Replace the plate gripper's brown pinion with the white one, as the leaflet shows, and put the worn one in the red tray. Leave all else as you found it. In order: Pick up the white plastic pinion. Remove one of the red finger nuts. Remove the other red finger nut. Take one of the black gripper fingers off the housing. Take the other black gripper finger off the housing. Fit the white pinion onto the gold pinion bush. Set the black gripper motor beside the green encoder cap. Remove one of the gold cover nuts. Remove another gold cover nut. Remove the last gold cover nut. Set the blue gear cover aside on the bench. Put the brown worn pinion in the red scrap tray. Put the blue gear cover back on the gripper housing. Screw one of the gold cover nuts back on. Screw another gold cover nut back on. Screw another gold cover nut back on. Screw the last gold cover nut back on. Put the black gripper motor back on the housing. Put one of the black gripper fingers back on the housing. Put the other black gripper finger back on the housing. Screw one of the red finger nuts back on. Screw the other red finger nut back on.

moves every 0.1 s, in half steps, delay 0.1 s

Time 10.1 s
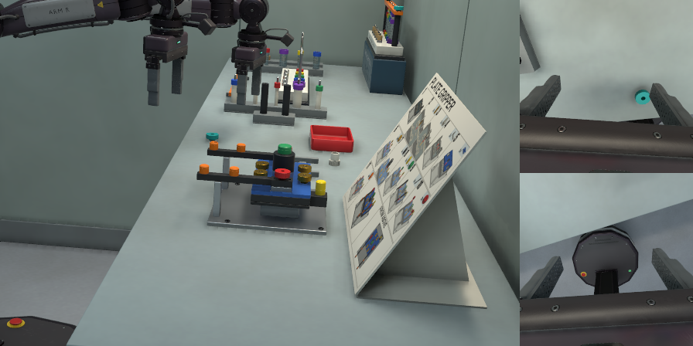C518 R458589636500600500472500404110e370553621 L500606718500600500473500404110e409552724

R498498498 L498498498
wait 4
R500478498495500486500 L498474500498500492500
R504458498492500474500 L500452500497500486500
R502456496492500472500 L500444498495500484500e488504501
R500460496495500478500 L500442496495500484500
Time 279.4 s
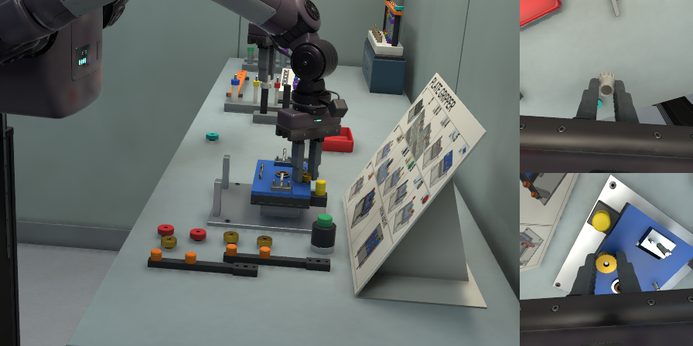C518 R528611586500600500416500445023e464512551 L509586683500600500452500412017e451508729

R496498500500500500515
R496498500500500500510
hold
R496498500502502500500
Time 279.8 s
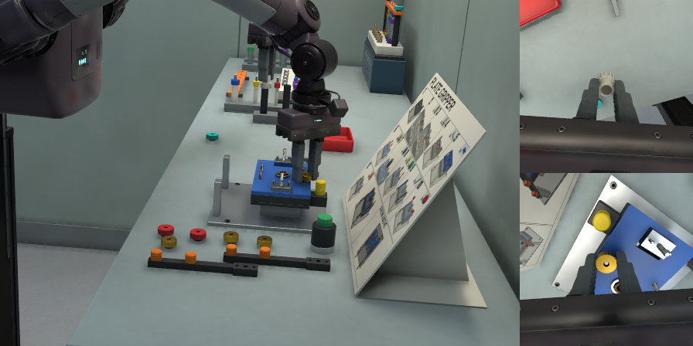C518 R528611586500600500417500445023e464512551 L509586683500600500452500412017e451508729

hold
R498498496500502500500
R498500496500512500500
R498500498500552500500
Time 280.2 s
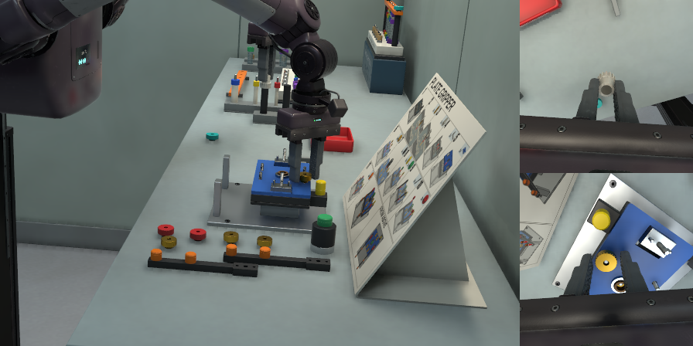C518 R527611586500600500416500446033e464512551 L509586683500600500452500412017e451508729

R498498498500590500500
R496500498500606500500
R496500498500608500500
R498498498500610500500
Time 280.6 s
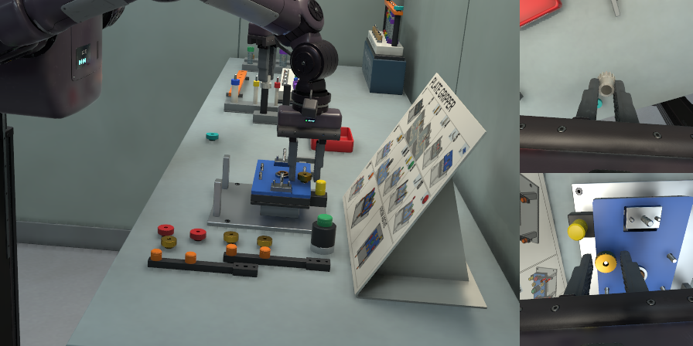C518 R527611586500600500401500510033e465517548 L509586683500600500452500412017e451508729

R498498500500608500500
R496500500500608500500e508522497
R496500498500608500500e504508502
R496498498500608500500e502500506
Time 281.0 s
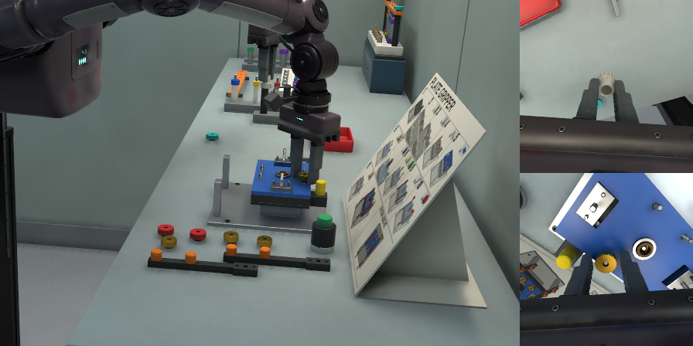C518 R527611586500600500441500581033e467522545 L509586683500600500452500412017e451508729

R496498500500608500500e504504506
R498498500500610500500e504506506
R498500498500610500500e504506506
R498498498500608500500e502502506
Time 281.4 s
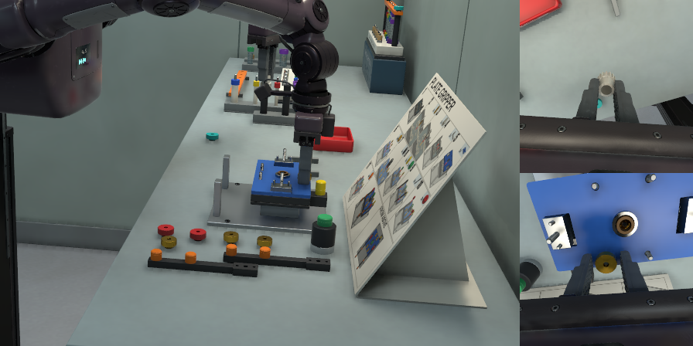C518 R527611586500600500520500598033e467522545 L509586683500600500452500412017e451508729

R496498498500608500500e502500506
R496498500500608500500e502500506
R496498500500610500500e504506504
R496500498500610500500e504506504
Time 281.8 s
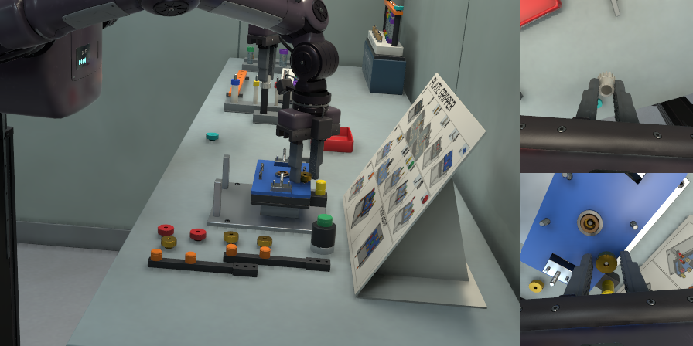C518 R527611586500600500586500551033e467522545 L509586683500600500452500412017e451508729

R498500498500608500500e501498508
R498498498500608500500
R496498500500608500500e504504506
R496500498500608500500e502500506
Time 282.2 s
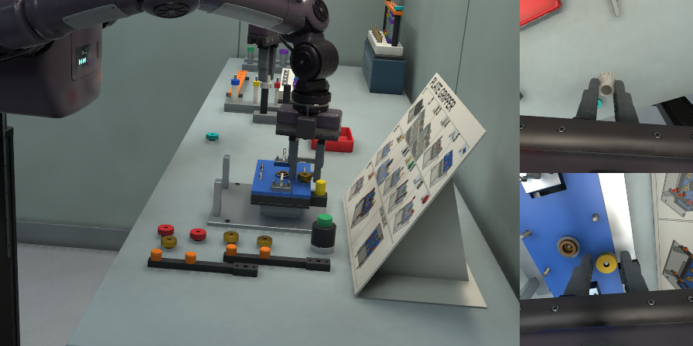C518 R527611586500600500595500470033e467522545 L509586683500600500452500412017e451508729

R496498498500608500500e504504506
R496498498502610500500e504502506
R498498498500600500500
R498498498500558500500
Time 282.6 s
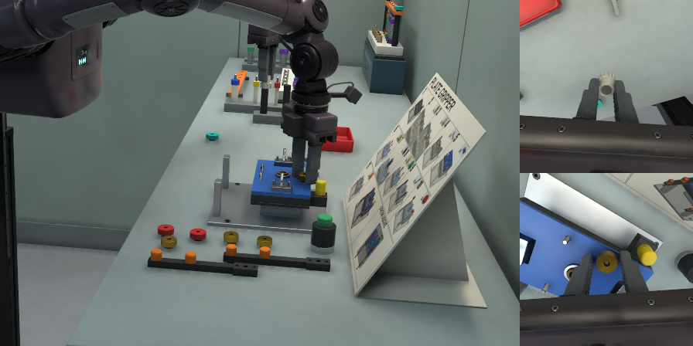C518 R527611586500600500543500410033e467522545 L509586683500600500452500412017e451508729

R496500498500518500500
hold
hold
R498498500502500500467
hold
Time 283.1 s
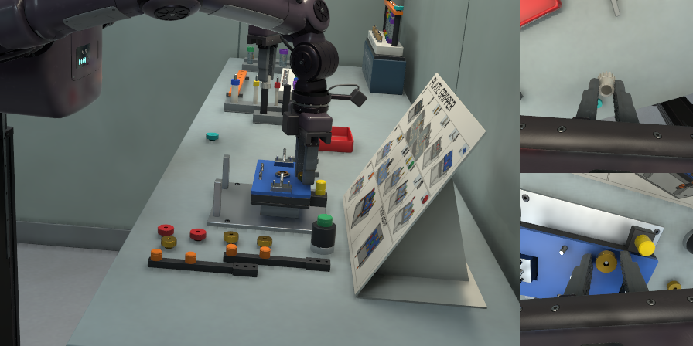C518 R527611586500600500527500404033e467523545 L509586683500600500452500412017e451508729

hold
hold
hold
hold
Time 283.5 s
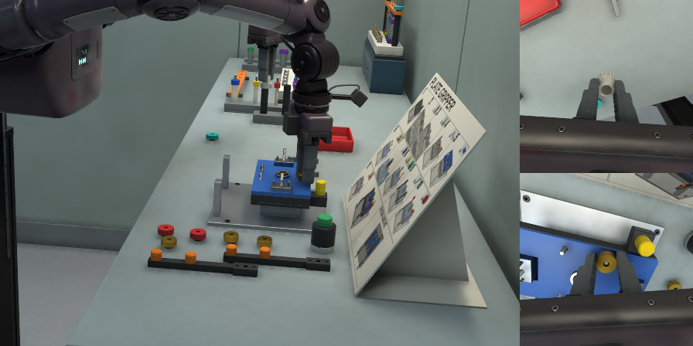C518 R528611586500600501527501404024e467523545 L509586683500600500452500412017e451508729

R496500500500488500500
R496500500500448500500e499486514
R496500500500410500500
R496500500500394498500
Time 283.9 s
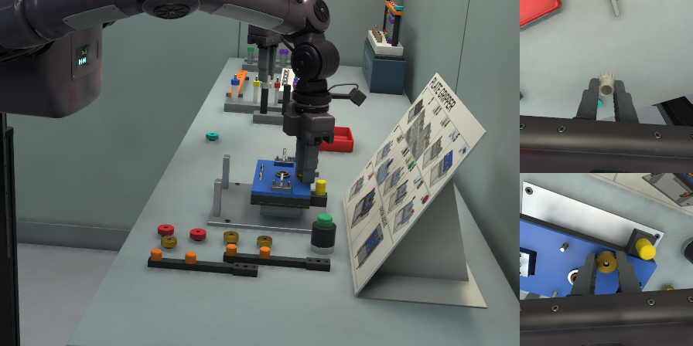C518 R528611586500600500543501410024e467522546 L509586683500600500452500412017e451508729

R496500500500392498500e495476518
R496500500500390500500
R496500500500390500500e499490514
R496500500500392498500e502500504
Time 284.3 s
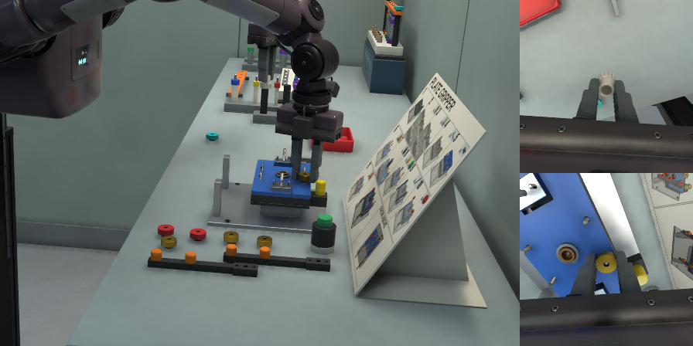C518 R528611586500600501596500471024e465516549 L509586683500600500452500412017e451508729

R496500500500392498500e502502504
R496500500500392500500e504504506
R496500500500390500500e504506504
R496500500500390498500e504506502
